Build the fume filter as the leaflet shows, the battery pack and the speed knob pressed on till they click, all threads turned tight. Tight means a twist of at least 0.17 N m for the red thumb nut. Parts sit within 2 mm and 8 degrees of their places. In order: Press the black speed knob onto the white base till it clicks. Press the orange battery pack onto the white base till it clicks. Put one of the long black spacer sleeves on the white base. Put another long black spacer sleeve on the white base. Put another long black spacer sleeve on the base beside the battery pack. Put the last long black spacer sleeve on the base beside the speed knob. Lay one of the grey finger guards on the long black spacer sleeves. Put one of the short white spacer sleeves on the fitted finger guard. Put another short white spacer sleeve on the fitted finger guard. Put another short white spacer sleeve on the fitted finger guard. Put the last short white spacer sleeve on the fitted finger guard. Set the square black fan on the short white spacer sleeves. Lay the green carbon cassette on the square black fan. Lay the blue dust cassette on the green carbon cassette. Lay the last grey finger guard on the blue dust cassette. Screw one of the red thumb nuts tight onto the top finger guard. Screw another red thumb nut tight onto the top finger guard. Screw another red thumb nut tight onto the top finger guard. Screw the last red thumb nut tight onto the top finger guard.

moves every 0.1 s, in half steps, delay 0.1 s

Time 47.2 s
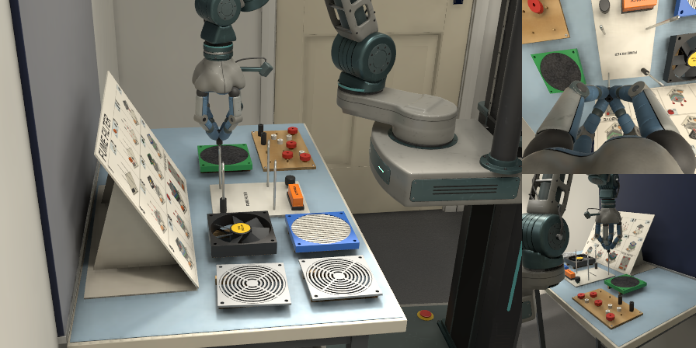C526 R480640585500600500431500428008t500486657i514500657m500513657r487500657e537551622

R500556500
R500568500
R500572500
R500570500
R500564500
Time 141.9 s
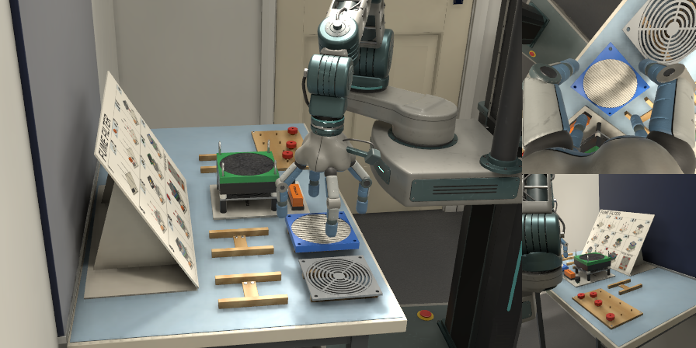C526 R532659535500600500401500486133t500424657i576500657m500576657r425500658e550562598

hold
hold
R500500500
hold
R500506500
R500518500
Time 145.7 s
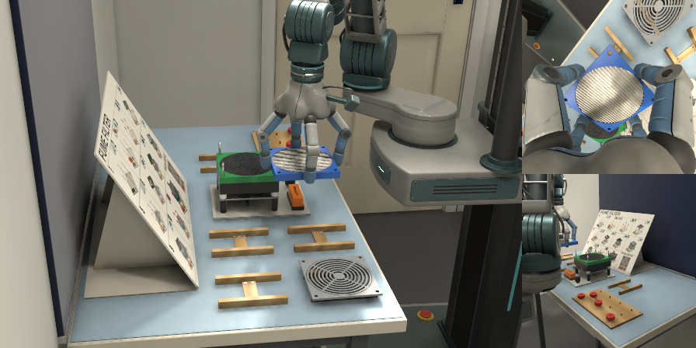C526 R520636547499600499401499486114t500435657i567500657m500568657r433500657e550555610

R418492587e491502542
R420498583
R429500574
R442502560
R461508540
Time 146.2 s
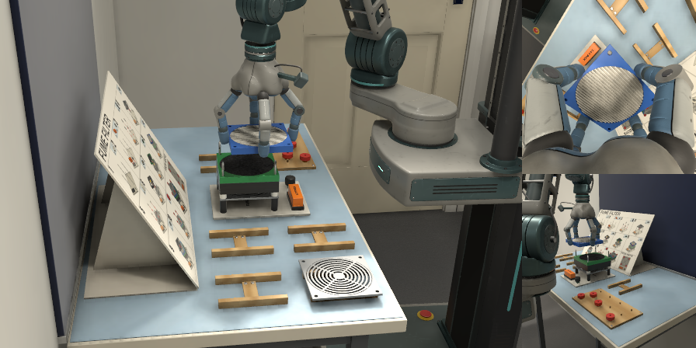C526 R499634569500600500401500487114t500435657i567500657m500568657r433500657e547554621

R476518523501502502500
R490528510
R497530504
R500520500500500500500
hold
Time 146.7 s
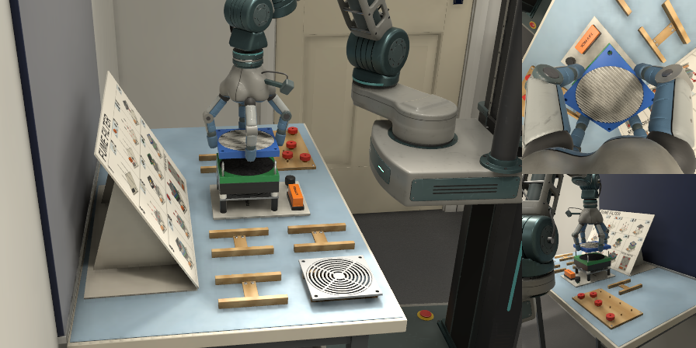C526 R495640573500600500401500487114t500435657i567500657m500568657r433500657e545556622

hold
hold
R502502499
R502504499
R502508499
R500510500
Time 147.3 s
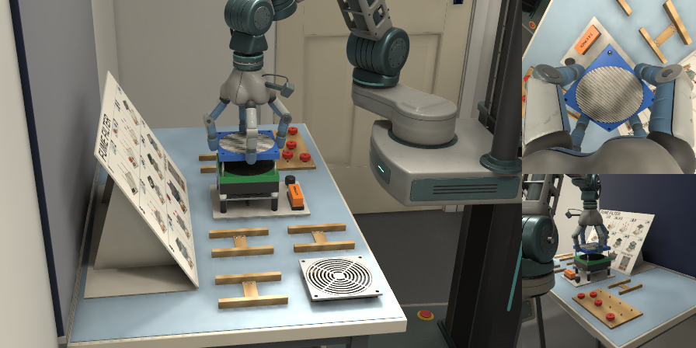C526 R495641573500600500401500487114t500435657i567500657m500568657r433500657e545556622

R501512502
R501510502
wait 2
R500500500
hold
R500502500
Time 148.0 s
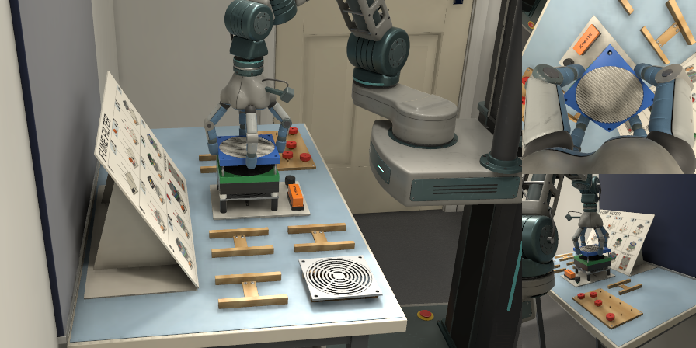C526 R495643573500600500401500487114t500435657i567500657m500568657r433500657e544556621

R500512500
R500522500
R500528500
R500526500t500511500i483501500m500482500r517501500
R501516502t500504500i494500500m500494500r506500500
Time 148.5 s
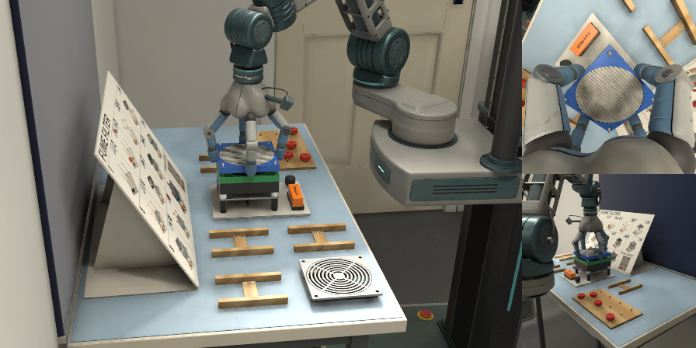C526 R495648573500600500401500487114t500435657i567500657m500568657r433500657e543557621

Rt500499500i501500500m500501500r499500500
R500500500t500497500i503500500m500503500r497500500
Rt500495500i505500500m500505500r495500500
Rt500490500i509500500m500509500r491500500
Rt500492500i507500500m500506500r493500500
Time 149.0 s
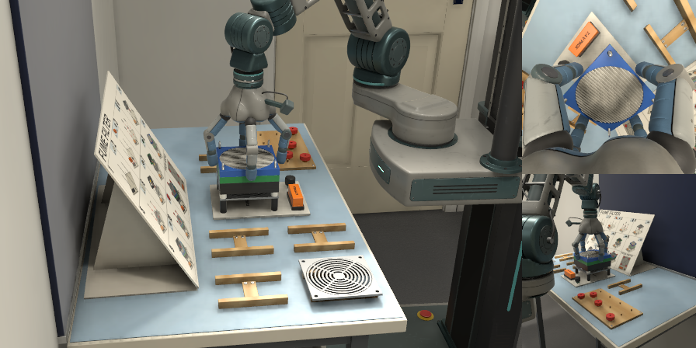C526 R495650573500600500401500487122t500430657i571500657m500572657r430500657e543558620

Rt500495500i504500500m500503500r496500500
Rt500499500
Rm500499500
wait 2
R500484500t500501500
R502468499
R506450490
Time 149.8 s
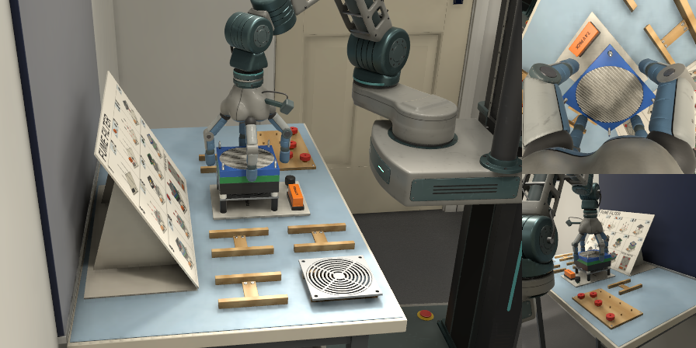C526 R495648573500600500401500487133t500424657i576500657m500576657r424500657e543557620

R512442480
R524456457
R536478437e505506472
R546492415
R555498401500498500500
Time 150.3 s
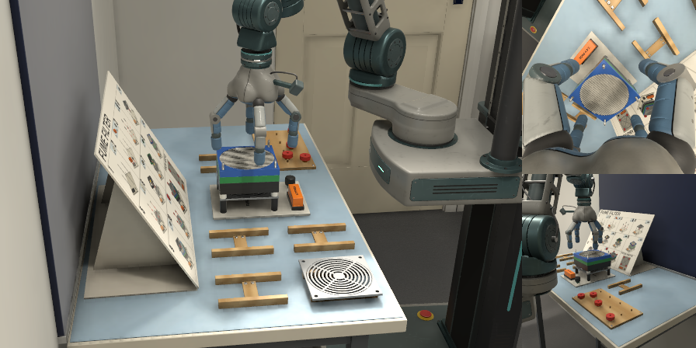C526 R500637565500600500401500487132t500425657i576500657m500576657r424500657e545555618

R558500395
R558502395
R559500396
R559502396499498498500
R558510395e498532423
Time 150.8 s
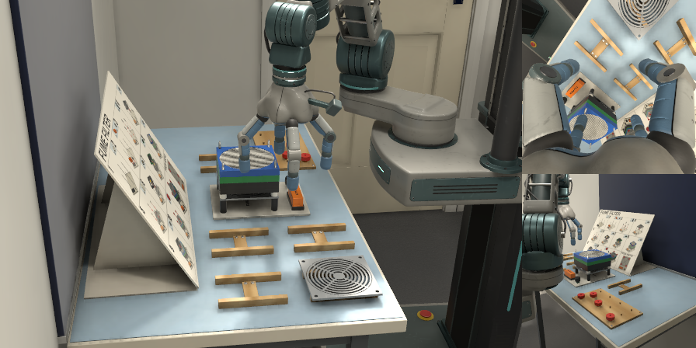C526 R515637537499600501401500487132t500425657i576500657m500576657r424500657e545559602

R556520398
R554542404498498501500
R550562408
R546580417
R539584430
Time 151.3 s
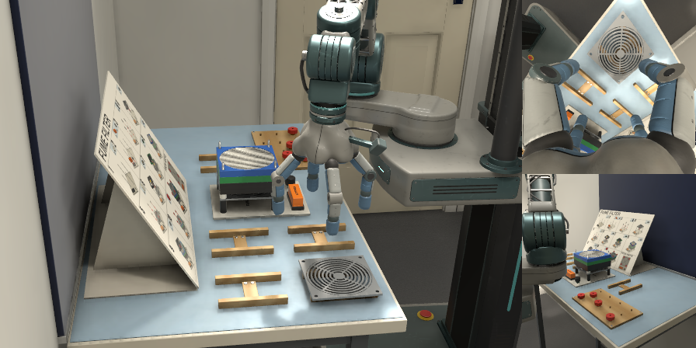C526 R530646511500600501401500485132t500425657i576500657m500576657r424500657e545568580

R527566450
R517544468
R506522485
hold
hold
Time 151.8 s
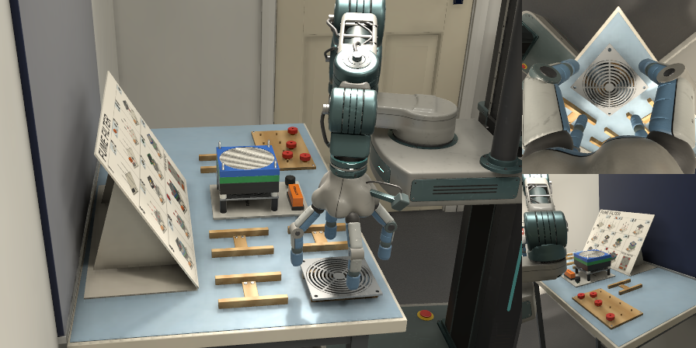C526 R537661499500600501401500485132t500425657i576500657m500576657r424500657e547576567

hold
hold
R500512500
R500524500
R500536500
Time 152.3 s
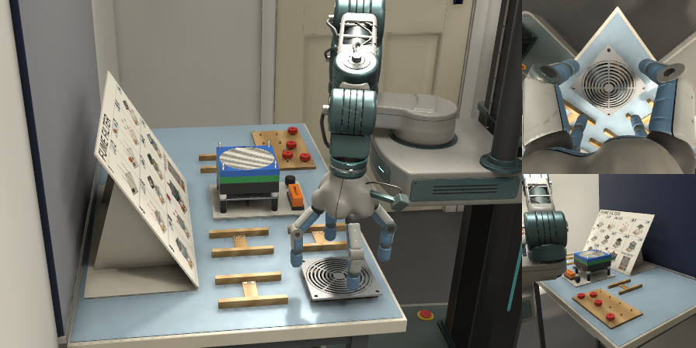C526 R537661499500600500401500485132t500425657i576500657m500576657r424500657e546576567

R501540502e501522497
R501532502
R498518501
R500508500
hold
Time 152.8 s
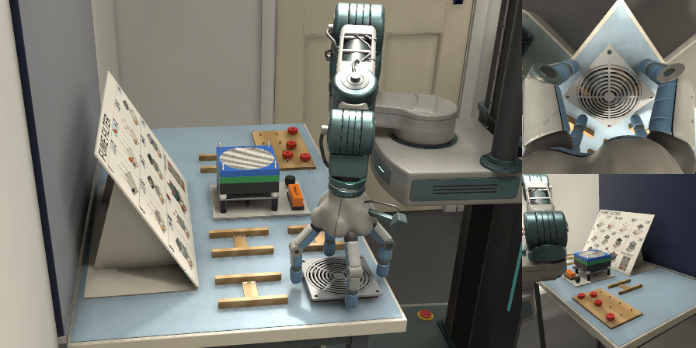C526 R537670499500600500401500485132t500425657i576500657m500576657r424500657e546580566

hold
Rt500506500i494500500m500494500r505500500
hold
Rt500506500m500494500r505500500
Rt500506500i494500500m500494500r505500500
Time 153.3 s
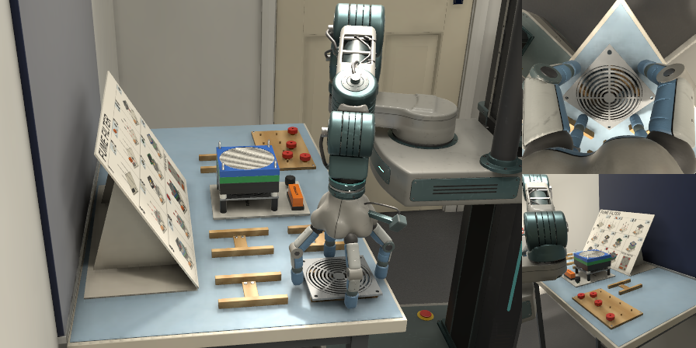C526 R537670499500600500401500485124t500429657i572500657m500572657r427500657e546581566

Rt500506500i494500500m500494500r505500500
Rt500506500m500494500r505500500
Rt500500501i499500500m500499500r505500500
Rt500504501i494500501m500493501r506500501
Rt500510500i485500500m500484500r514500500
Rt500517499i476500499m500476499r521500499
Ri476500499m500475499r523500499
hold
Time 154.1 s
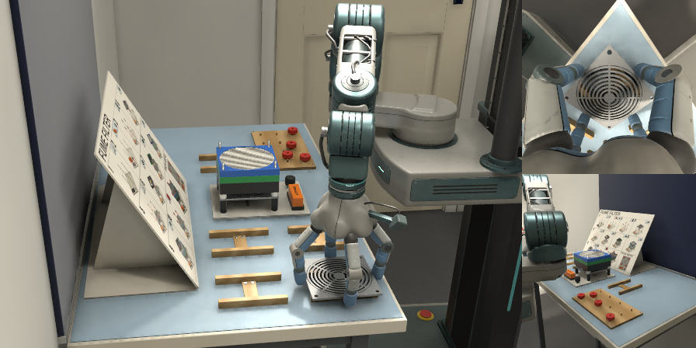C526 R537670499500600500401500485114t500435657i567500657m500568657r433500657e546581566

hold
R497486502
R495466507
R486436524
R476414543
R466406562
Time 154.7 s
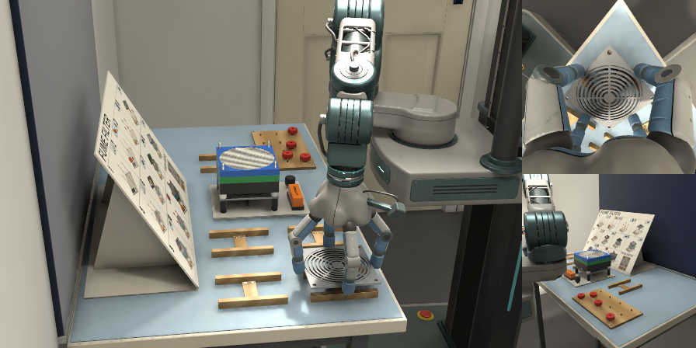C526 R535663501500600500401500485114t500435657i567500658m500568657r433500658e546577569

R459408575
R453414584
R449424590e496464580
R446446596502502499500
R444466605
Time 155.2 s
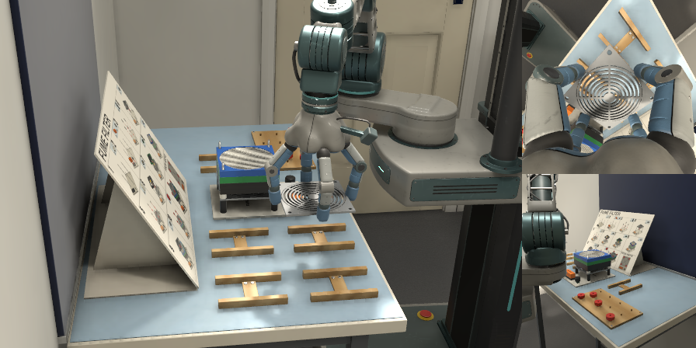C526 R524640521500600499401499485114t500435657i567500658m500568657r433500658e545563589

R440486606
R440496606
R440500606
R441498604503502501500
R443498603
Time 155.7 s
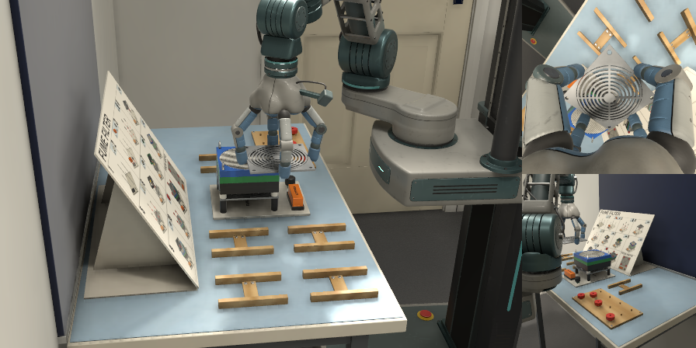C526 R508635549500600499401500486114t500435657i567500658m500568657r433500658e545557610

R446502596
R456510577500502500500
R468518557e497506524
R482526533e496512509
R492530514
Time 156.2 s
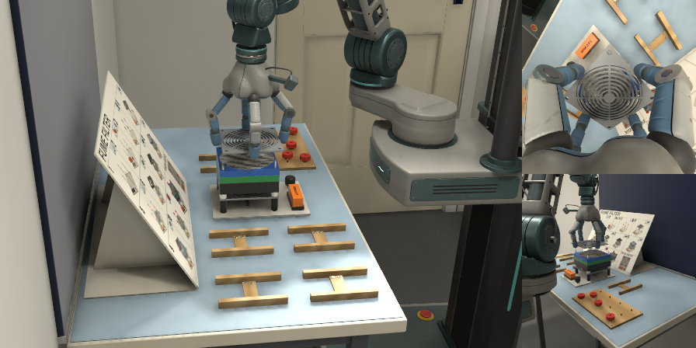C526 R496637571500600500401500487114t500435657i567500658m500568657r433500658e545555622

R498520501
R500508500
hold
hold
R502502499
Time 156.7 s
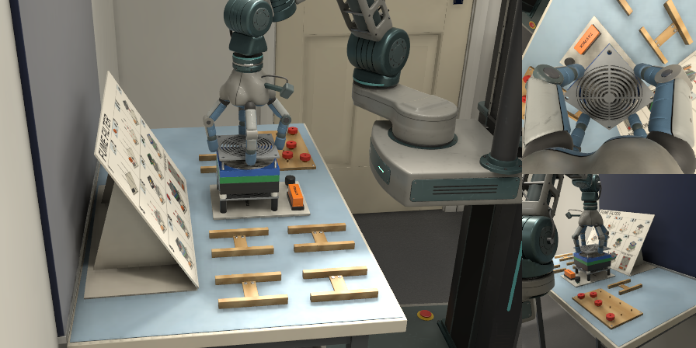C526 R495642573500600500401500487114t500435657i567500658m500568657r433500658e544556622

R502504499
R500508500500502500500
R500512500
R500512500
R500510500
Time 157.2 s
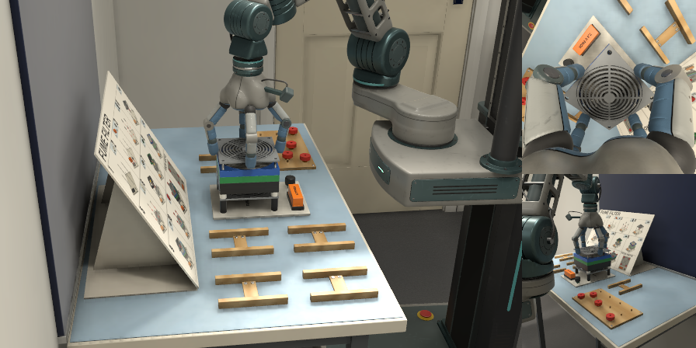C526 R495644573500600500401500488114t500435657i567500658m500568657r433500658e544557621

hold
hold
hold
R500506500
R500510500
R500512500
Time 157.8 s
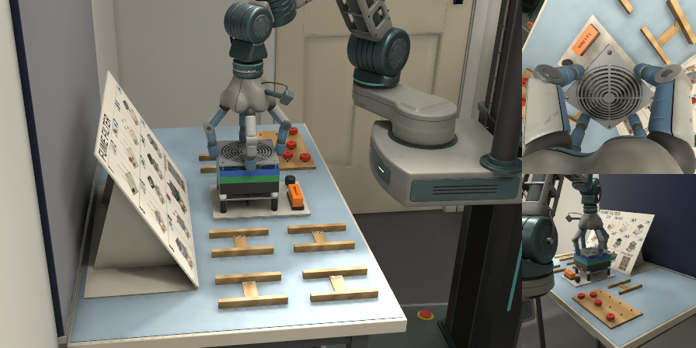C526 R495645573500600500401500488114t500435657i567500658m500568657r433500658e544557621

R500512500t500512500i483501500m501482500r517501500
Rt500504500i494500500m500494500r506500500
Rt500499500i501500500m500501500r499500500
Rt500497500i503500500m500503500r497500500
Rt500495500i505500500m500505500r495500500
Rt500490500i509500500m500509500r491500500
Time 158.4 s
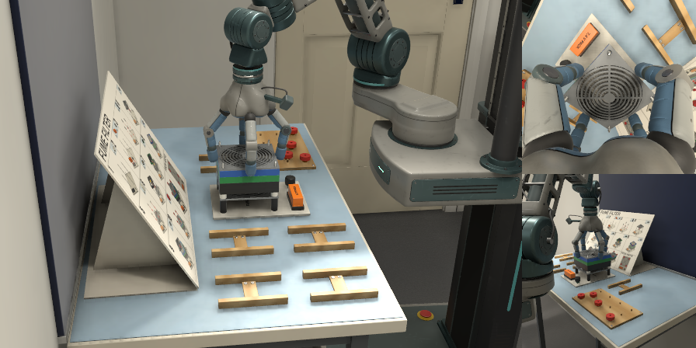C526 R495647573500600500401500488118t500433657i568500657m500570657r431500657e543558621

Rt500492500i507500500m500506500r493500500
Rt500496500i504500500m500503500r496500500
hold
hold
R500486500
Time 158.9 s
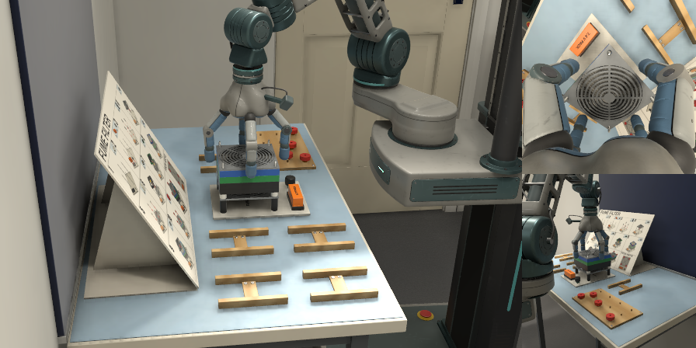C526 R495647573500600500401500488133t500424657i576500658m500576657r424500658e543558621

R501470502t500506500i494500500m500494500r506500500
R505464509500498500500t500512500i488500500m500488500r512500500
R512468518500494500500t500512500m500488500
R528480537500490500500t500512500i488500500m500488500r512500500
R542492559500484500500t500512500i488500500m500488500r512500500
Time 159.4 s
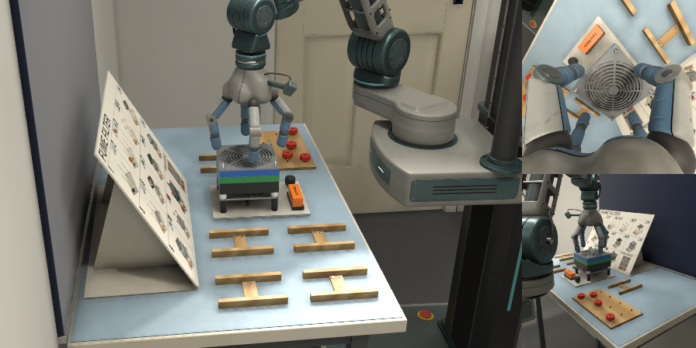C526 R497640576500600500401500485111t500436657i566500658m500566657r434500658e546555623

R555498579500480500500t500512500i488500500m500488500r512500500
R562500591502478499500t500512500i488500500m500488500r512500500
R565504597502476499500t500512500i488500500m500488500r512500500
R566514598501474497500t500512500i488500500m500488500r512500500
R566534594501476497500t500512500i488500500m500488500r512500500
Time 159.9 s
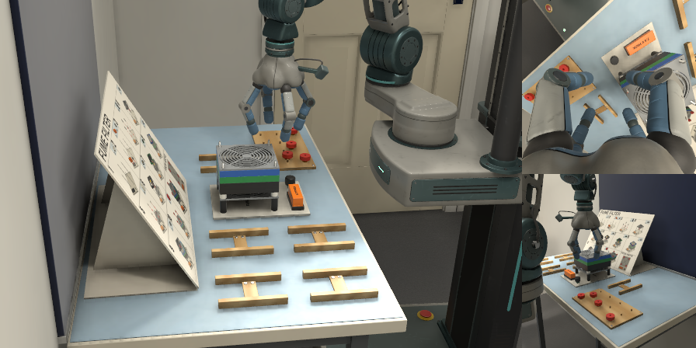C526 R512641598499600500406499466077t500454658i549500658m500549658r451500658e563549639

R560556588502478499500t500512500i487500500m500488500r513500500
R552574577502480499500t500512500i487500500m500488500r513500500
R546580566500484500500t500508500i487500500m500488500r513500500e522504506
R533564548500488500500t500505500i494500500m500490500r506500500e512506500
R522540531500492500500t500503500i494500500m500495500r506500500
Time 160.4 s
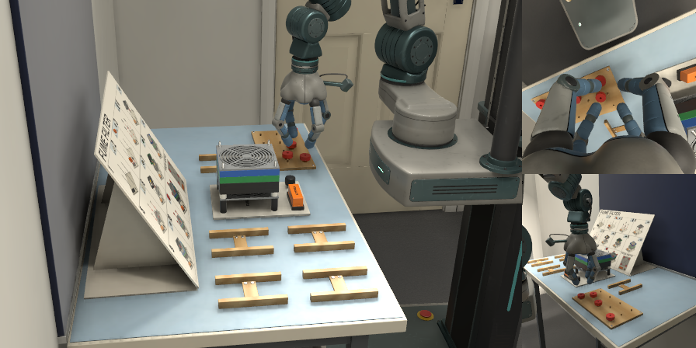C526 R526658619500600500414500449043t500470658i531500658m500532658r469500658e575547647

R508520514i497500499m500498499r503500499
R503506505t500506498i490500497m500493497r510500497
Rt500503498i495500498m500495498r505500498
Rt500500501i500500501m500499500r500500501
R499502498t500498501
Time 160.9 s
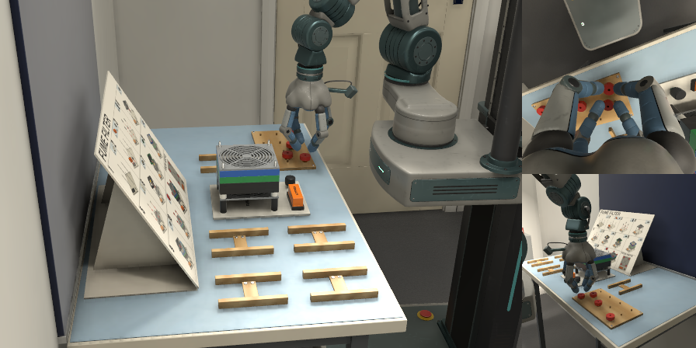C526 R528661622500600500415500447030t500476656i523500656m500524656r477500656e576547647

R499510498
R500518500i502500500m500501501r498500500
R498528501m500501501
R498532501
R500524500
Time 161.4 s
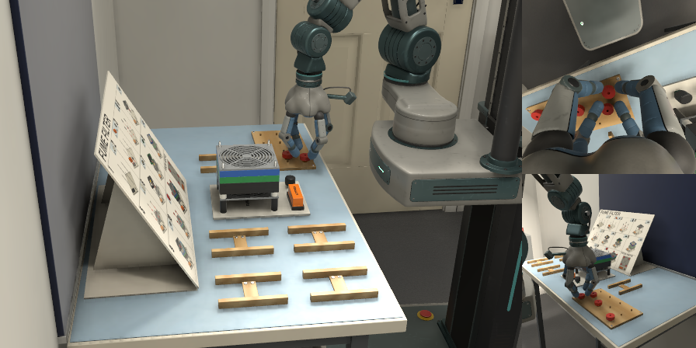C526 R528666622500600500415500447035t500473657i527500657m500527657r473500657e573548646

R503514501
hold
R500502500
hold
Rt500505500i496500500m500495500r504500500
hold
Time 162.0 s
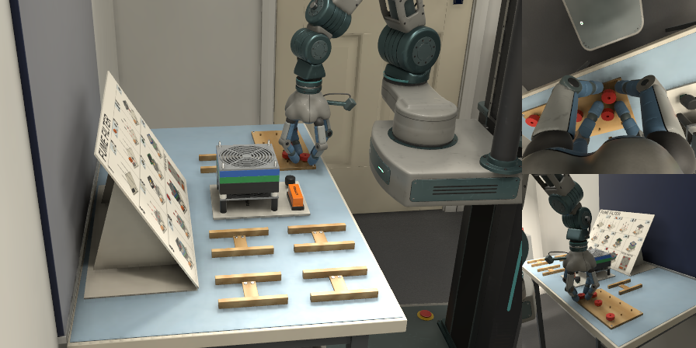C526 R528669622500600500415500447035t500474657i527500657m500527657r473500657e570549644

R500500500i496500500m500495500r504500500
Rt500505500i496500500m500495500r504500500
Rt500505500i496500500m500495500r504500500
Ri496500500m500495500r504500500
Rt500499500i496500500m500499500r504500500
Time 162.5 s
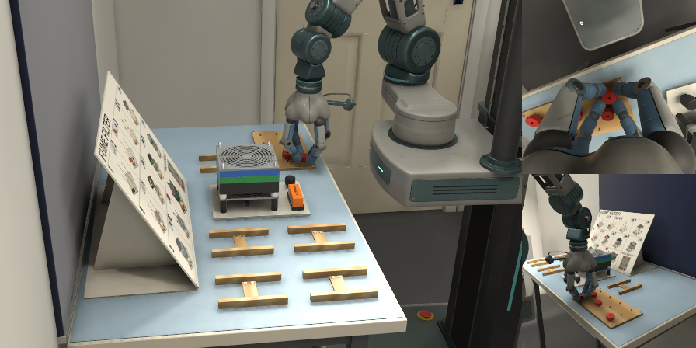C526 R528669622500600500415500447021t500481658i521500657m500521658r479500657e570549644

Ri495500500m500500499r504500500
Rt500503499i498500499m500495498r502500499
Rt500508497i492500496m500489495r508500496
Rt500511496i487500493m500484493r513500493
Rt500511495i485500492m500483492r515500492
hold
Rr514500493
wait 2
R500484500
R499462498502498499500
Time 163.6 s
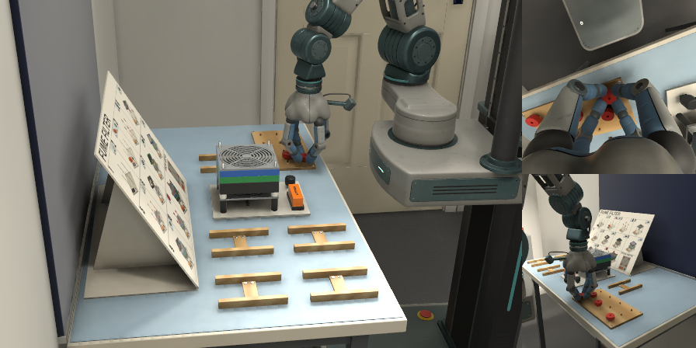C526 R528669622500600500415500447018t500482657i518500657m500519657r481500657e570549644

R492432490502486499500
R483408477500468500500
R469396456499442498500
R456398437501418497500
R447420424502400499500
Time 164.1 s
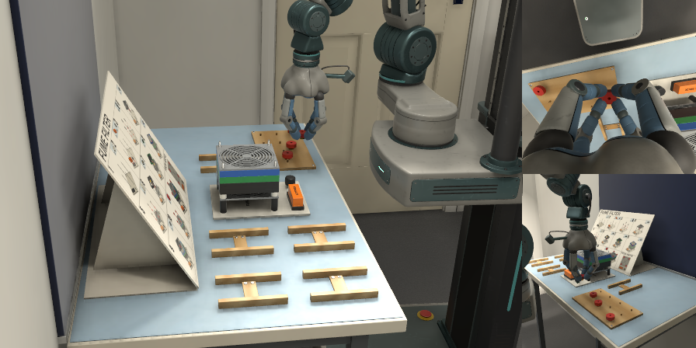C526 R525650617500600500430500429018t500482657i518500657m500519657r481500657e577546649

R444444419500390500500
R443470417500388500500
R441490418500388500500
R443502417500388500500
R443502417500388500500i487500494m500483492r513500494e436522439
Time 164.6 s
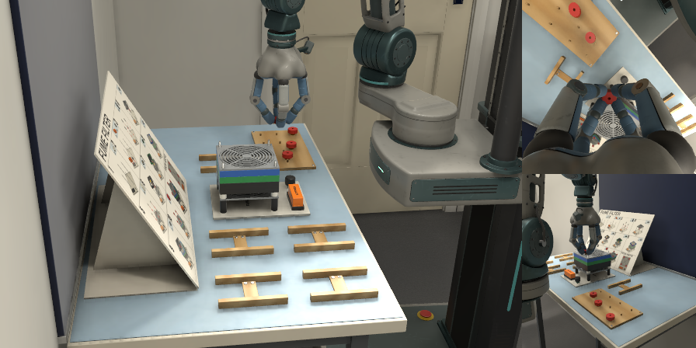C526 R510636597500600500520500402018t500482657i518500657m500519657r481500657e562547640

R444500419500390500500
R445500421498390501500
R441502418498388501500
R444502419499390503500
R447500422499394503500
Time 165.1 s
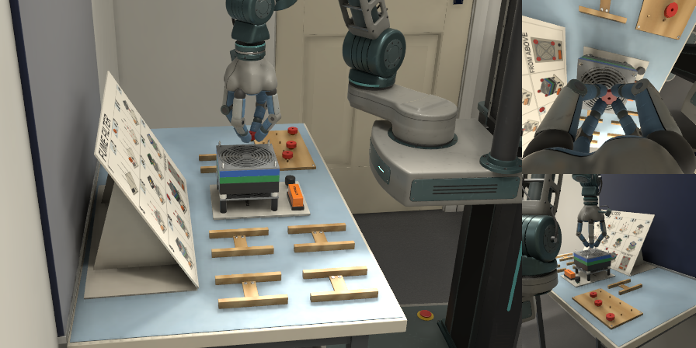C526 R495637575501600501594499466018t500482657i518500657m500519658r481500657e544553623

R451500429498402501500
R462502448498426501500
R475502468498454501500
R490508485498478501500
R498514497
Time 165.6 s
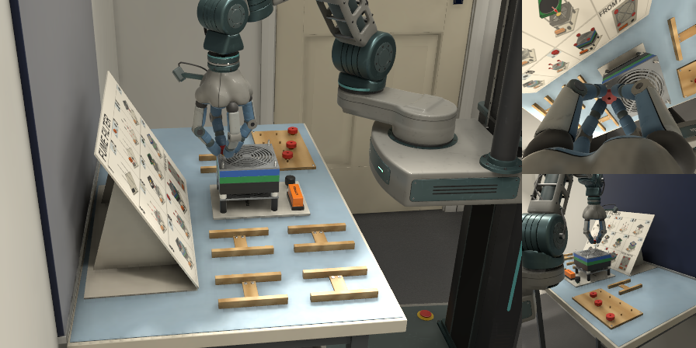C526 R484637559501600501591499540018t500482657i518500657m500519658r481500657e533558609

R501512502
R501504502
hold
hold
R498502501501496502500
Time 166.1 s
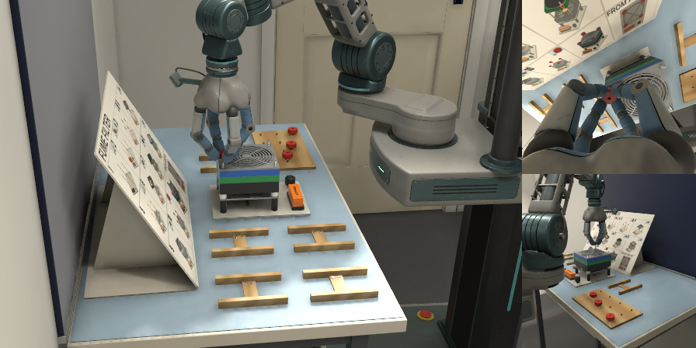C526 R483639558500600500590500543018t500482657i518500657m500519658r481500657e532559609

R498504501501492502500t500511495i487501494m500482491r513501494
R497508499500488500500
R500512500500486500500
R500512500500486500500
R500510500500490500500
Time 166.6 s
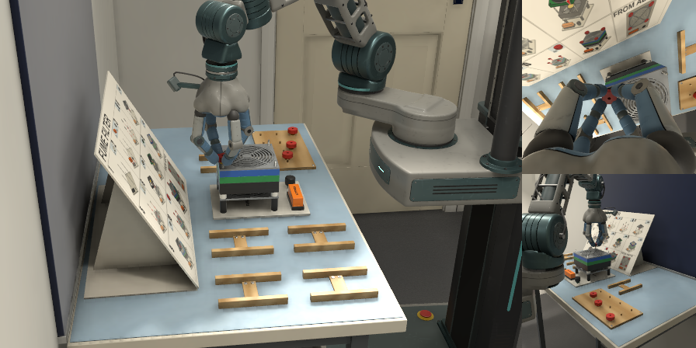C526 R483641558500600501586500551018t500482657i518500657m500519658r481500657e532559608

R500506500500494500500
R500502500
hold
Ri488501494r512501494
hold
R500502500
R500506500500508500500e502508503
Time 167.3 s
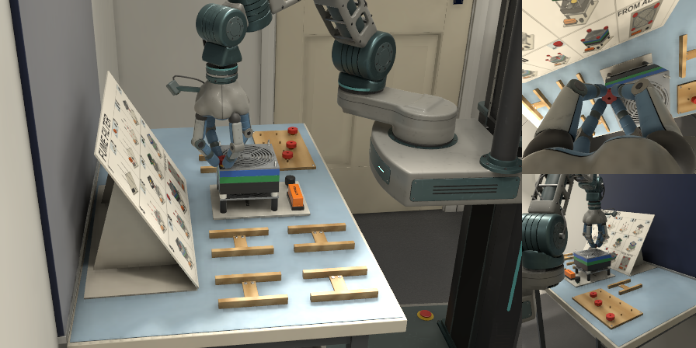C526 R483642558500600501584500555018t500482657i518500657m500519658r481500657e532560608

R500506500498550501500i488501494m500482490r512501494e502506503
R500502500498594501500i488501494r512501494
R500504500500618500500i488501494r512501494
R500502500500622500500t500511494i488501494r512501494
R500502500500622500500i488501494r512501495e500504500
